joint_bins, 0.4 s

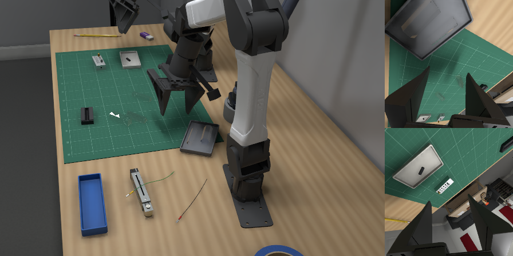R joints -27 -18 126 47 61 -5, 316 -339 118, 55 27 -79, 13 90 41, 75. L joints 71 6 113 53 104 2, 191 49 60, 27 -5 -96, 89 38 24, 75. Camera 314 953 660, -15 -80 -58, -99 14 6

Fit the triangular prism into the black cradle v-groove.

128 128 128 128 128 128 255 123 162 89 149 125 70 255
